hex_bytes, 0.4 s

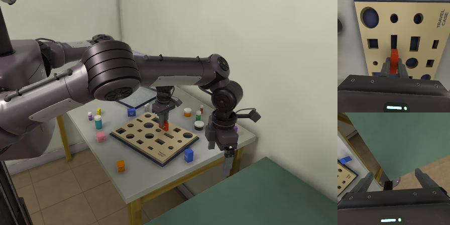R 157 510 596, 0 100 0, 20 0 -98, 110. L -14 689 1055, 0 100 0, -71 0 -71, 17. Base. Camera 771, 1 51 86, 100 -2 0

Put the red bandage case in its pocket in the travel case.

8038078018008008000009917DF8EA811801739E41800800800
